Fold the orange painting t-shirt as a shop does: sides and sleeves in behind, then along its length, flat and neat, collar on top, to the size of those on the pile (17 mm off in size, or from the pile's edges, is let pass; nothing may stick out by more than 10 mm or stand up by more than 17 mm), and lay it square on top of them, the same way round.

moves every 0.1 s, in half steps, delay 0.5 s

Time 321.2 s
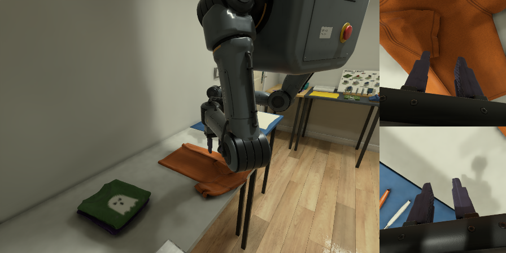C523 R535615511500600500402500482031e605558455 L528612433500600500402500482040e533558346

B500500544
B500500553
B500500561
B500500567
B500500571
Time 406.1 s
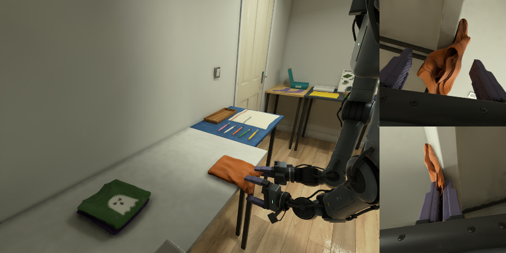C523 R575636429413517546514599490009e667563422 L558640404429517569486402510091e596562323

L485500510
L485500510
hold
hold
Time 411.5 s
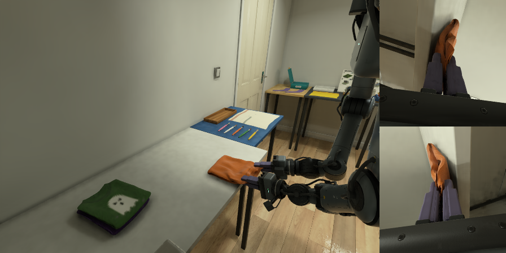C523 R574630430415526545522596485009e673560432 L555631407431526567478404515009e586563309

R481456514486498481500 L482460513487500479500
R478456517484498479500 L479458516484500479500
R475456517484500479500 L478458517483500478500
R473454518486500478500 L475456517484500476500e472502511
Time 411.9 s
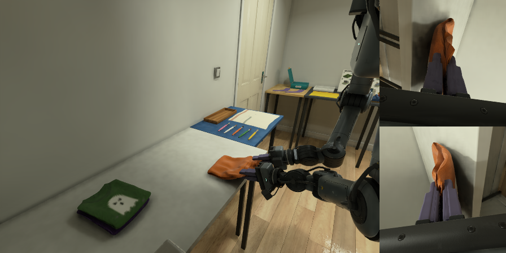C523 R573622431418538543531592478009e678557441 L553623408434538565469408523009e580562301

R471454518486500478500 L472456517486500478500e472502517
R466454519484500479500 L469456517486500481500e476502521
R466456517486500481500 L469458514486500481500
R467458514487500482500 L469462514486500481500
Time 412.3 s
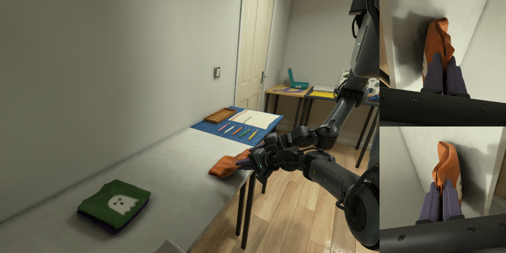C523 R568613434425555537545583468009e679553450 L549614411441554560456416532009e575561298

R470464505487502485500 L470466508488502484500
R477470502488504487500 L473470506490504485500
R481474493491506487500 L475476499489506488500
R481476490494506490500 L475476496492508491500
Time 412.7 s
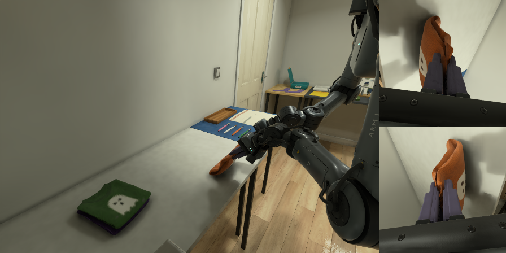C523 R562602438435570529558571459009e675551457 L543604415451570553443429541009e569561301

R478478490493506493500 L475480493495508491500
R481484488493508493500 L478484490495506491500
R481486485493506493500 L477486489493504493500
R480486486495506494500 L475486490495506494500
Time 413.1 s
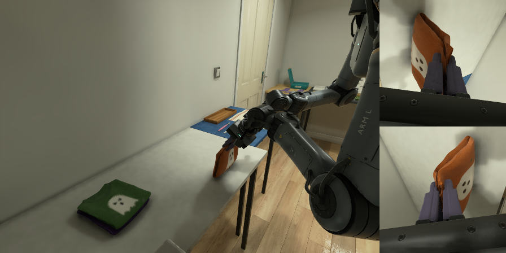C523 R555594440445580523565559451009e671554454 L536597417462580546435441548009e566562306

R483490483495506494500 L479488489495506494500
R487490485496504493500 L485492489495504494500
L488494492
R497498497
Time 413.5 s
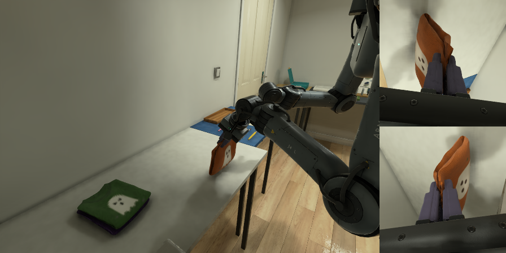C523 R551590437452585522566551445009e664558447 L531592415470585543434449555009e576563309

hold
hold
hold
hold
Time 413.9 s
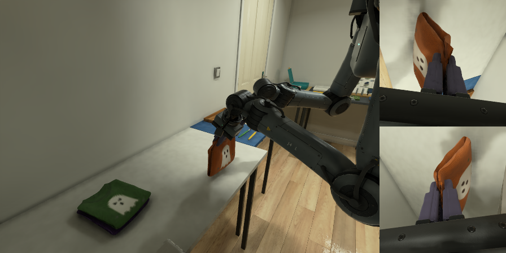C523 R547587434457588520566546440009e656560443 L526589413476588541434454560009e584564315

hold
hold
hold
hold
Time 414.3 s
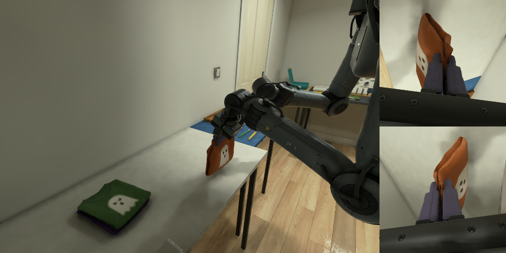C523 R547587434457588520566545440009e655560443 L525589412476588541434454560009e584564316

hold
hold
hold
hold
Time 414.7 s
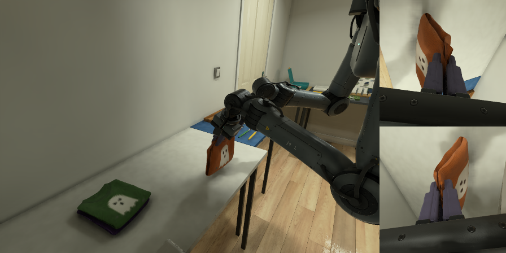C523 R547587434457588520566545440009e655560443 L525589413476588541434454560009e584564316

hold
hold
Le495500494
hold
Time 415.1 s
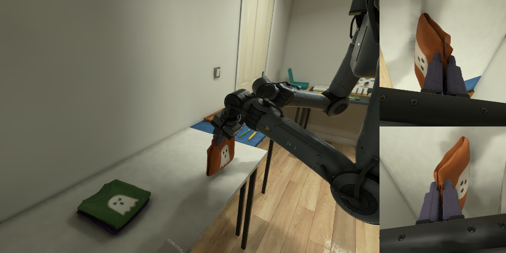C523 R547587434457588520566545440009e655560443 L525589413476588541434454560009e584564316

Le495500497
L501500501
Le490500504
hold
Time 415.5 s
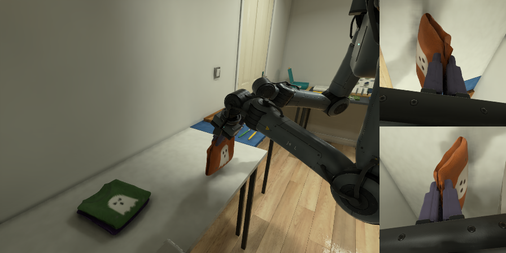C523 R547587434457588520566545440009e655560443 L525589413476588541434454560009e584564316

Le484500509
Le482500513
Le479500513
Le481500514
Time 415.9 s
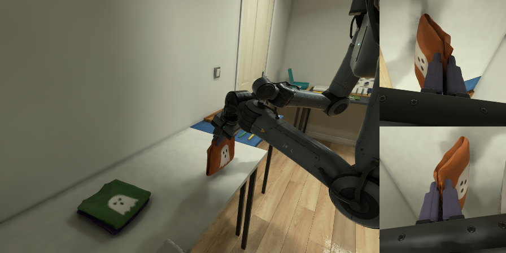C523 R547587434457588520566545440009e655560443 L525589412476588541434454560009e582564314

Le475498514
Le472498514
Le468496512
Le460494509
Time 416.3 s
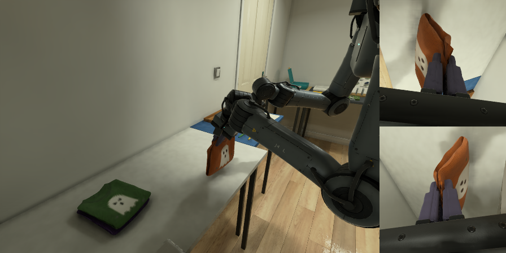C523 R547587434457588520566546440009e655560443 L525589413476588541434454560009e577564315

Le450492507
Le442488501
Le431480495
Le421472490
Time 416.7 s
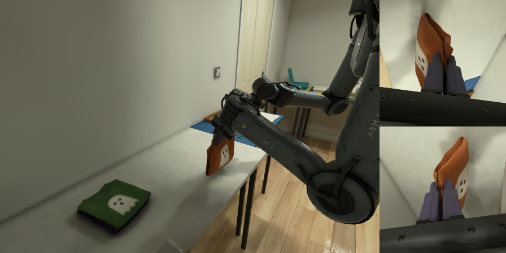C523 R547587434457588520566546440009e655560443 L525589413476588541434454560009e570563316

Le416466487
Le420462488
hold
Le483490499
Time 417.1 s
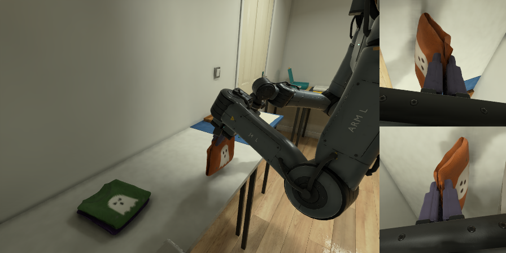C523 R547587434457588520566546440009e655560443 L525589413476588541434454560009e558561316

Re505502490 L503502500
hold
R500500494499502501500 L499500496499502499500
R501500483497504500500 L499500487499504499500e489494488
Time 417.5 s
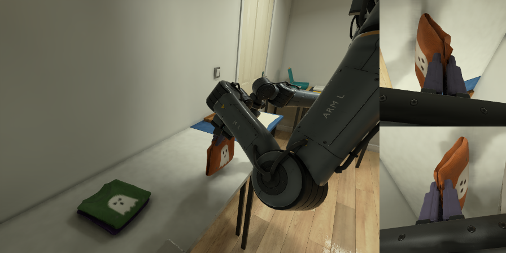C523 R547587434457588520566546440009e655560443 L525589413476588541434454560009e540554313

R501502475499506499500 L497500479500506500500e483488475
R500502470500508500500 L496502474500508500500
R500502470500508500500e479492519 L497502476499508499500
R501500465499506499500e477494510 L497502473499508499500e489486470
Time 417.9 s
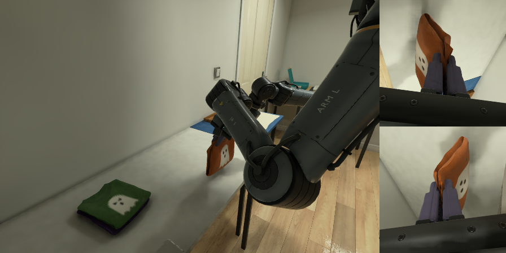C523 R547587434457588520566546440009e656560442 L525589413476588541434454560009e538552312

R501502462499508499500e472494511 L496502469499508499500e477476462
R502502458499510499500e470494511 L496504466499510499500e474472456
R500502455497510500500e464494508 L495502464499510499500e484476455
R501502451497510500500 L497502460499512499500
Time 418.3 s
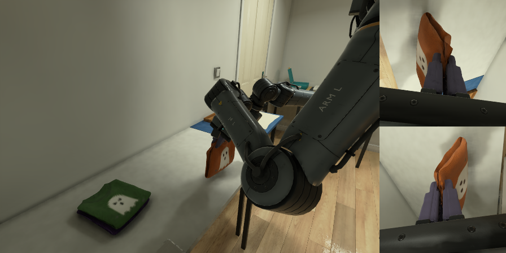C523 R547587429458588522563545437009e653559447 L525590408478588542437455563009e536550308

R503502449499510499500 L497502460499512499500
R502502448499512499500 L494502457497512500500
R502502445499512499500 L495502456497512500500
R502502445499512499500 L494502457500512500500
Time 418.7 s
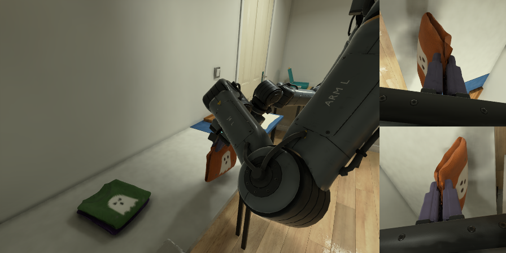C523 R547587420460589524559545433009e647557450 L524590402481589542440456567009e532546299

R502502448499512499500 L494504457499512499500
R502502448497512497500 L494502457499512499500
R501502451499512499500 L495502461500512500500
R503502452499510499500 L496502463499512499500
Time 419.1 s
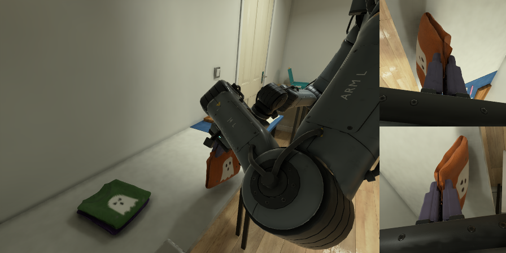C523 R547588409463589526553544428009e637555451 L523590393486589542446457573009e531541289

R502502458497508500500e482504465 L496502466499510499500
R499502460497508500500 L496502469500510500500
R502502463499508499500 L497502470500508500500
R500500467500508500500 L497502473499508499500
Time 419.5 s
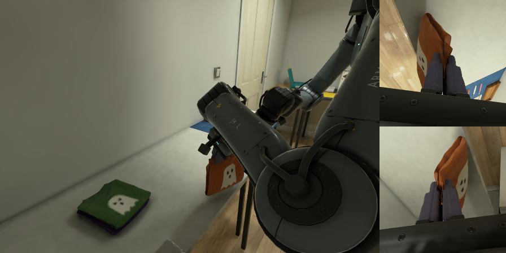C523 R548588397466590529547542422009e628555446 L522591383490590543453458578009e530535279

R500500470500508500500 L497500476499508499500
R500500473499506499500 L496500477500506500500
R501502477499504499500 L498502483500504500500
L500502492
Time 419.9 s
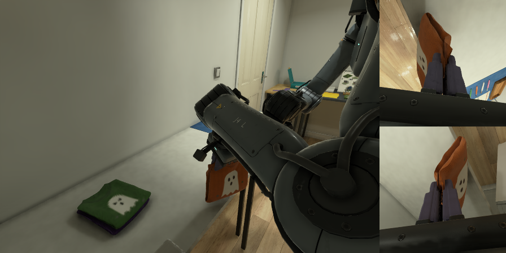C523 R548589387469590530541541419009e623555439 L521591375494590543459458581009e531528271

hold
hold
hold
hold
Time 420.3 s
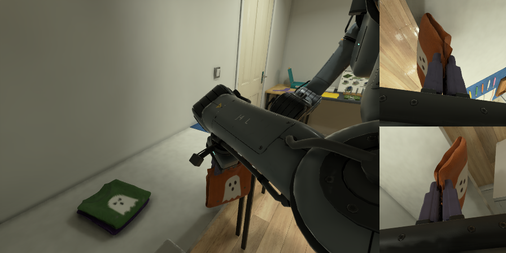C523 R548589380471590531537541416009e619555433 L520592370497590543463459584009e531523266

hold
hold
hold
hold
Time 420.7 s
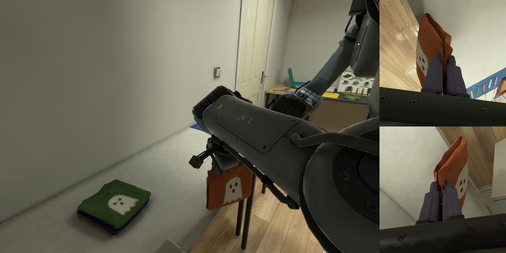C523 R548589379472591532536541416009e619554432 L520592368497590543464459584009e531522265

hold
hold
hold
hold
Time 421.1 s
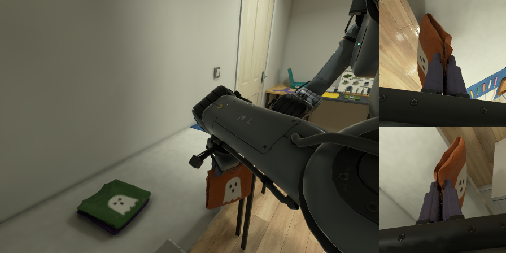C523 R548589379472591531536540416009e619555432 L520592368497590543464459584009e531522265

R500498500 L500498500
R500492500e500492500 L500492500e499492501
R499476499e500476500 L500476500e499478501
R499462499e499462499 L499462499e499464501
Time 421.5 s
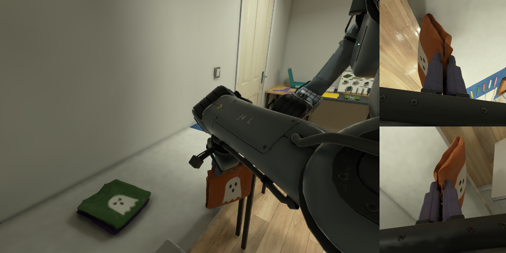C523 R548589379472591531536540416009e619555432 L520592368497590543464459584009e531522265

R500456500e500458500 L499458499e499458501
R500460500e500460500 L500462500e499460501
R500472500e500466500 L500472500e501470501
R500488500e500484500 L500488500
